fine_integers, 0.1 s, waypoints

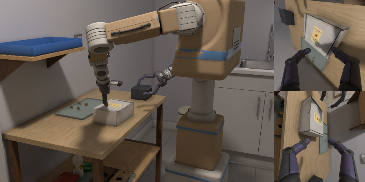R 378 -152 151, 71 56 -44, 53 -1 85, 50, tips 0 -34 146, 0 33 146. L 468 69 146, 25 -59 -77, -29 71 -64, 59, tips 0 43 146, 0 -33 146. Base. Camera -294 1258 574, 43 -86 -27, -89 -45 0
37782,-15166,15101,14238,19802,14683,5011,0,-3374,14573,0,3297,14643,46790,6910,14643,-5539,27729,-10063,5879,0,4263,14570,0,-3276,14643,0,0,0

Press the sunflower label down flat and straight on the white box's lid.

37846,-15205,15103,14246,19799,14670,5044,0,-3384,14570,0,3340,14630,45601,9244,15227,-5536,27745,-10096,5116,0,3431,14543,0,-3337,14630,18,29,1
